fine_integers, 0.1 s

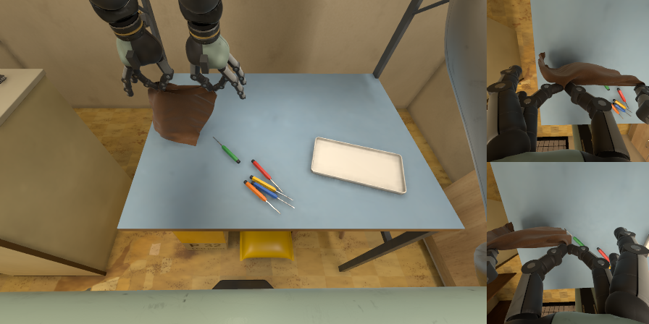R 616 74 222, 22 2 -97, -5 -100 -3, 0, tips 0 -9 146, 23 78 145, 0 5 146, -23 78 145. L 623 212 222, 19 -5 -98, -5 -100 4, 0, tips 0 3 144, 23 -77 145, 0 -13 145, -23 -77 145. Base. Camera 128 0 577, 57 -1 -82, -1 -100 0
61600,7378,22238,-30933,811,-3455,0,0,-889,14570,2303,7763,14520,0,529,14604,-2303,7780,14532,62268,21202,22165,30807,-744,2957,0,0,347,14399,2303,-7729,14536,0,-1332,14479,-2303,-7749,14502,0,0,0

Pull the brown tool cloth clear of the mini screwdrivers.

61598,7440,22213,-30954,805,-3452,0,0,1979,12814,2303,7755,14527,0,-3227,11835,-2303,7836,14506,62277,21289,22146,30789,-736,2956,0,0,-2016,12854,2303,-7720,14543,0,2174,12347,-2303,-7789,14501,1,7,1
